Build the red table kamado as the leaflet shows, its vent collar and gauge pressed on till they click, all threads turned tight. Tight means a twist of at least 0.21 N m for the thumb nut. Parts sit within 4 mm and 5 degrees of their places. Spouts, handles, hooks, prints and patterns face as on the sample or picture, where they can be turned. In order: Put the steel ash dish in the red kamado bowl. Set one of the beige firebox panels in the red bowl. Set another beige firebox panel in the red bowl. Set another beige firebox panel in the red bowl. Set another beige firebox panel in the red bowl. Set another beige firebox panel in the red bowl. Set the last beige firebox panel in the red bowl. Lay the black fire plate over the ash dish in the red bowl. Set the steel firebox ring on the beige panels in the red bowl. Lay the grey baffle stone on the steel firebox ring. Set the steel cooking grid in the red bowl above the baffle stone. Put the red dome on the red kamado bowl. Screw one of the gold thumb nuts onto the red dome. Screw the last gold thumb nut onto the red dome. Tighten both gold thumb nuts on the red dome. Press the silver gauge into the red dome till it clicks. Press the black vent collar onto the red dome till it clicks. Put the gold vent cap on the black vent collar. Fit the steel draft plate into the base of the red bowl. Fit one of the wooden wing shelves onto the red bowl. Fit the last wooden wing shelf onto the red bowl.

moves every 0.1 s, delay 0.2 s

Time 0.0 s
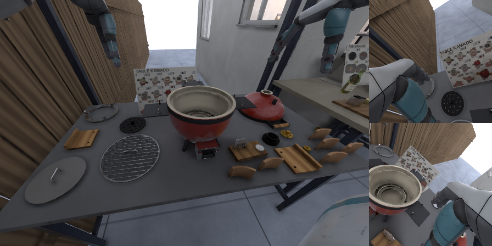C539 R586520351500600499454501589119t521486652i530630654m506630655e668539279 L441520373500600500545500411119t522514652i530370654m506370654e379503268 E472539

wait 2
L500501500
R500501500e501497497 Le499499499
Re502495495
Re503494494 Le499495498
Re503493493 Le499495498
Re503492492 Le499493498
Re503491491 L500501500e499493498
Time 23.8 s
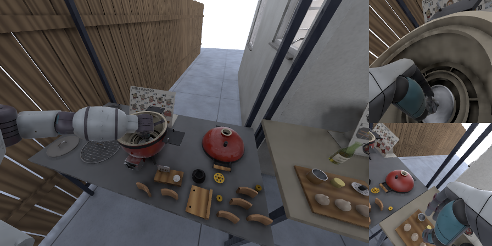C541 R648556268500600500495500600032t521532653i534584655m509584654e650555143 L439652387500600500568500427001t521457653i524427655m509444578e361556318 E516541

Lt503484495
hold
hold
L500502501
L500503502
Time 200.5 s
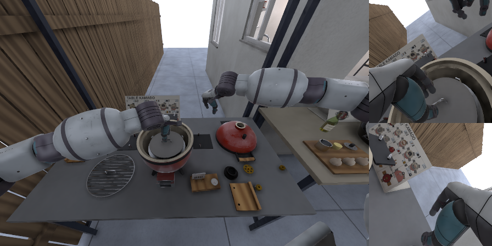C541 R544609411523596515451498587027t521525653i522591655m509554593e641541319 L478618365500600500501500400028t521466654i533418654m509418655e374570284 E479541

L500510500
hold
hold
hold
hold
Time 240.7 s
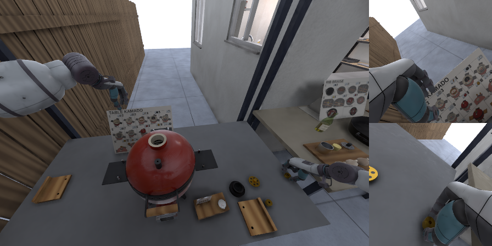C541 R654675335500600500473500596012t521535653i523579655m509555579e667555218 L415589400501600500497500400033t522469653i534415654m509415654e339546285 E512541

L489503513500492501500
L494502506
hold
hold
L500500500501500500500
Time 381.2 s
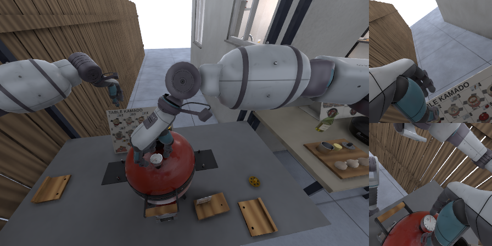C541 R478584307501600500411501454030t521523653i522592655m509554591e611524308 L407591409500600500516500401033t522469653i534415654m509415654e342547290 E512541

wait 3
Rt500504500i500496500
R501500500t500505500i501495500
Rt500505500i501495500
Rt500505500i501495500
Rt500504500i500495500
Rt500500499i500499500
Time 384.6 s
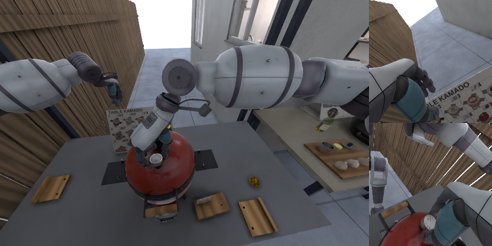C541 R478583307501600500417501444021t523529653i522586655m509555579e608526310 L406590409500600500516500401033t522469653i534415654m509415654e342547289 E512541

Rt500495500i499504500m500500501
Rt499491500i499509500m500499506
Rt499493500i499507500m500498509
Rt499497500i500503500m500499509
Rm499500507
hold
Rm500501503
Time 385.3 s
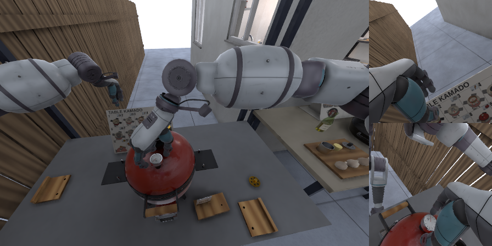C541 R478584307501600500417501444032t522521653i521595655m509553588e608526310 L406590409500600500516500401033t522469653i534415654m509415654e342547289 E512541

hold
hold
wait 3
R500491499
R502484500t500502500i500497500
R515484503t500505500i501494500e514493491
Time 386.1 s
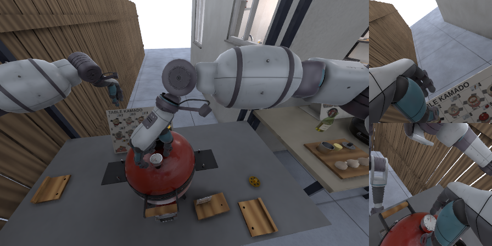C541 R478584307501600500417501444033t522522653i522594655m509554593e608526310 L406590409500600500516500401033t522469653i534415654m509415654e342547289 E512541

R529490506t500505500e524499485
R543499509500499500500t500505500i501495500e534507479
R550508510t500504500i500497500e538513475
R551513511i500496499e539514472
R550517511500499500500t500511498i501487498m500500497e536514471
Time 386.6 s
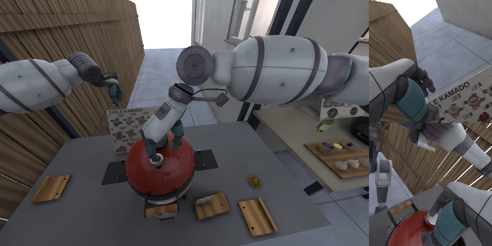C541 R490578309500600501417501444024t522527653i523588655m509554593e618525304 L407591409500600500516500401033t522469653i534415654m509415654e342547290 E512541

R548521510t499500500i500499500m499500500e532515472
R546524510t499499500i499503500m500500501e529516473
R545528510t500496501i499507501m500500502e525516474
R544530510500499499500e523515474
R543532509e519515476
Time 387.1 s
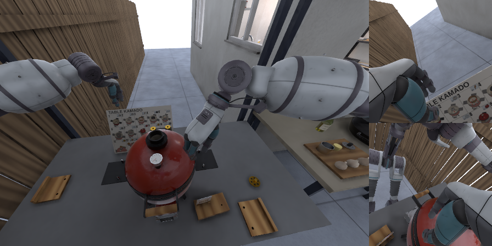C541 R516588314499600500418500443017t521531653i523583654m508554592e637534287 L406590409500600500516500401033t522469653i534415654m509415654e342547289 E512541

R542533509e517515477
R540534509e516515478
R540534509500499499500e514514479
R540535509e512513481
R539535509e511512482
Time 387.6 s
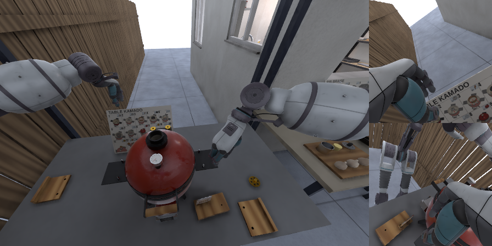C541 R539605319499600500419500442020t521530653i522586655m509554593e648543273 L406591409500600500516500401033t522469653i534415654m509415654e342547289 E512541

R539535508e510513482
R540534508500499499500e508511484
R540534509e506509487
R539535509
R539535509
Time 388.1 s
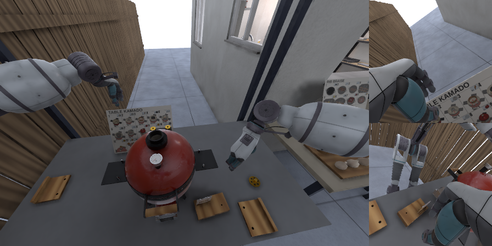C541 R561624323499600500420499441020t521530653i522586655m509554593e654550263 L406590409500600500516500401033t522469653i534415654m509415654e342547289 E512541

R539535508501499500500
R540535508e503509492
R539534508e501507496
R536531508
R532527507500499499500
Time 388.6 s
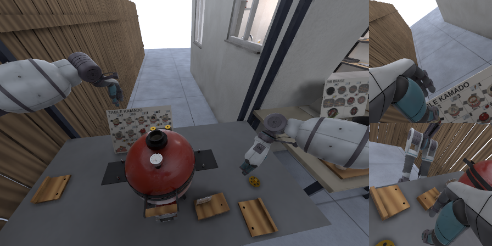C541 R582643327499600500420499440020t521530653i522586655m509554593e656556257 L406590409500600500516500401033t522469653i534415654m509415654e342547289 E512541

R523521505
R515514504
R507507502
hold
hold
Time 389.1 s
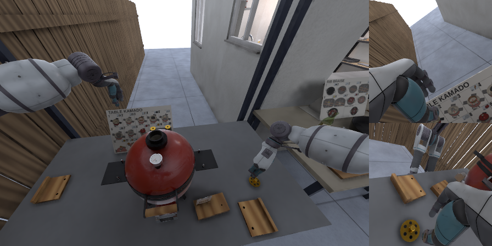C541 R598657330499600499421499439020t521530653i522586655m509554593e655561256 L406590409500600500516500401033t522469653i534415654m509415654e342547289 E512541

hold
R503505497
R506511494
R508517491e502502495
R508519492
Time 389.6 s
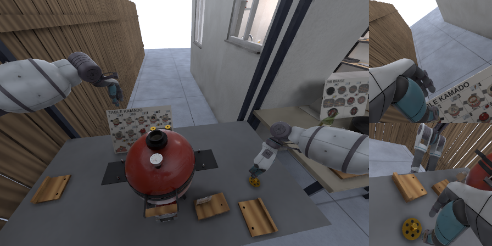C541 R599658330500600500421500439020t521530653i522586655m509554593e656561256 L406590409500600500516500401033t522469653i534415654m509415654e342547289 E512541

R505519495
R502518497
R500516500501500499500
R500513500
R499507500
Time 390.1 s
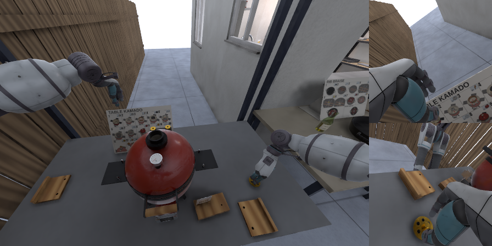C541 R601667327499600500421499439020t521530653i522586655m509554593e656564255 L406590409500600500516500401033t522469653i534415654m509415654e342547289 E512541

R500502500
hold
Rt500504500i500498500
Rt500507500i501495500
Rt500507500
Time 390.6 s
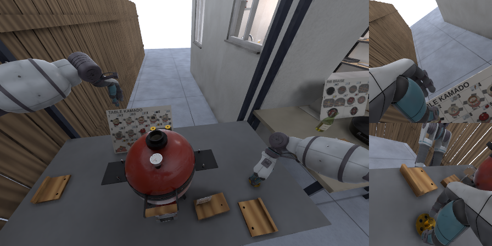C541 R602671327500600500421501439020t521530653i522586655m509554593e655566255 L406590409500600500516500401033t522469653i534415654m509415654e342547289 E512541

Rt500505500i501495500
Rt500505500i500495500
Rt500504500i500495500
Rt500505500i500495500
Rt500505500i501495500
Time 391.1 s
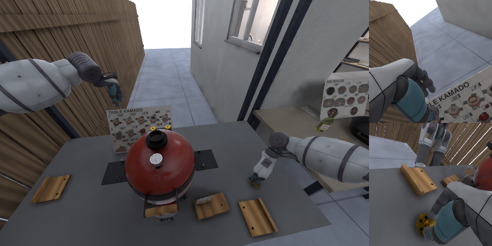C541 R602671327500600501421501439007t522539654i523579655m509554593e655566255 L406590409500600500516500401033t522469653i534415654m509415654e342547289 E512541

Rt500505500i501495500
Rt500503499i501497499
Rt500508497i501492497m500500497
Rt501513495i502487495m500499496
Rt502514495m500499496
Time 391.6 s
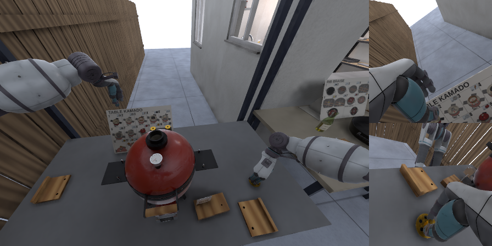C541 R602671327500600501421501439002t522542654i524575655m509554593e655566255 L406590409500600500516500401033t522469653i534415654m509415654e342547289 E512541

Ri502487496m500500496
Rm500500496
Rm500500496
Rm500500496
R500498500
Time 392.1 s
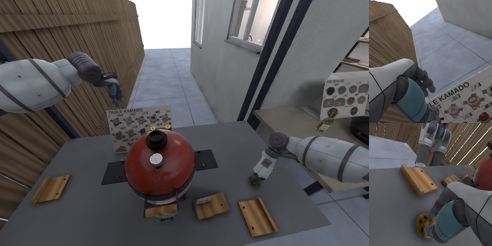C541 R602671327500600500421501439000t521544653i524574655m509554586e655566255 L406590409500600500516500401033t522469653i534415654m509415654e342547289 E512541

R500491500m500500496
R499483500
R492472500e504487498
R484464499m500501498e504484499
R474460500e502485502
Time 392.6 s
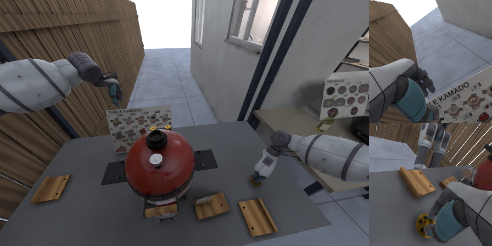C541 R601666327500600501421501439000t521544653i524574655m509554581e656564254 L406590409500600500516500401033t522469653i534415654m509415654e342547289 E512541

R467462500e500487505
R463462500e498489509
R463462500e497489510
R463462499499500501500e496489511
R463461500e495489513
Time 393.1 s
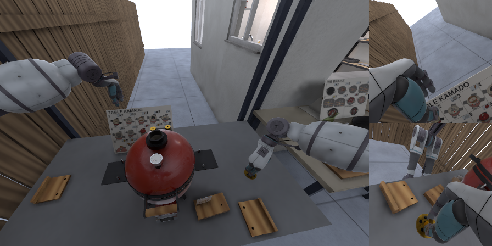C541 R585645327501600501421501439001t521544653i524574655m509555579e657557256 L406590409500600500516500401033t522469653i534415654m509415654e342547289 E512541

R463462499e494489515
R464462500e493488516
R463461500e491488517
R463462500e490488518
R463462500e489487520
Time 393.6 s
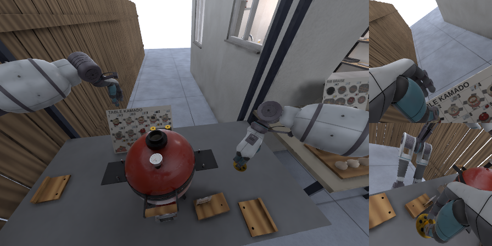C541 R565624327501600500421501439001t521544653i524574655m509555579e654550263 L406590409500600500516500401033t522469653i534415654m509415654e342547289 E512541

R463463499t504513497m500501499e488487520
R463462499e486486521
R464461500e484484522
R463463499500499501500e483484523
R463462500e482483523
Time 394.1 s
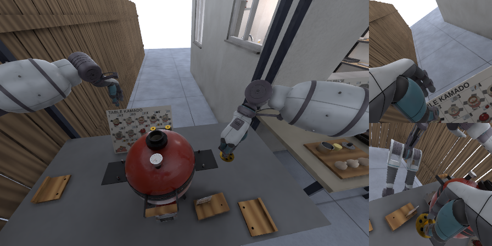C541 R545604327501600500421501439001t522544653i524574655m509556578e648543274 L406590409500600500516500401033t522469653i534415654m509415654e342547290 E512541

R463462500e480483523
R462463500e479482523
R460464500e476482524
R459467499e473483525
R457469500e471482525
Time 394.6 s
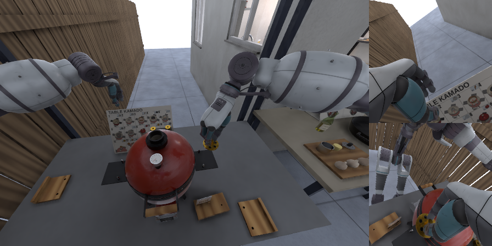C541 R525584328501600501421501438001t522544653i524574655m509556578e638533287 L406591409500600500516500401033t522469653i534415654m509415654e342547290 E512541

R455473500e467484526
R452476500e465484525
R451481499e464485524
R450486499e461488524
R450489500e460491523
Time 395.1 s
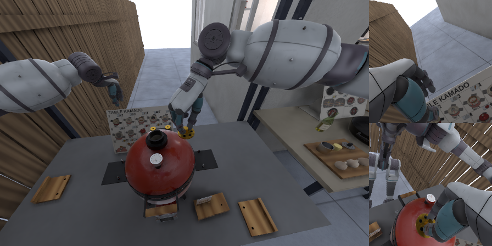C541 R500569328501600500421501438001t523544653i524574655m509556578e621524301 L407590409500600500516500401033t522469653i534415654m509415654e342547290 E512541

R453492500e461491520
R459498499e467495516
R476505500e479501510
R492511500e493506504
R501510500500500501500e500507501
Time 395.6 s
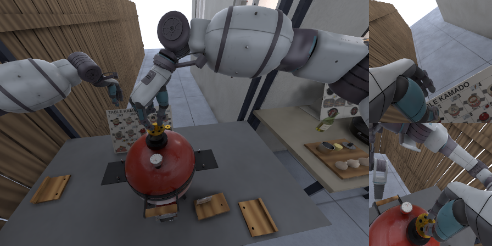C541 R476565328501600500421501438001t523544653i524574655m509556578e601518312 L407590409500600500516500401033t522469653i534415654m509415654e342547289 E512541

Re501503500
hold
hold
hold
hold
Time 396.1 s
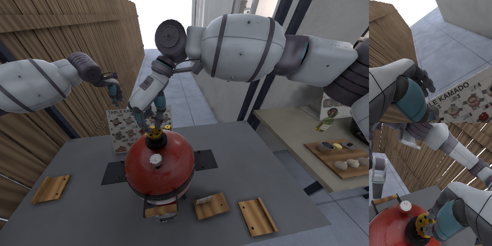C541 R475568328500600500421500438001t523544653i524574655m509556578e599520314 L406590409500600500516500401033t522469653i534415654m509415654e342547289 E512541

R501501501500499500500
R502503501500498500500
R501504501500498500500
R501505501500498500500
R500505500
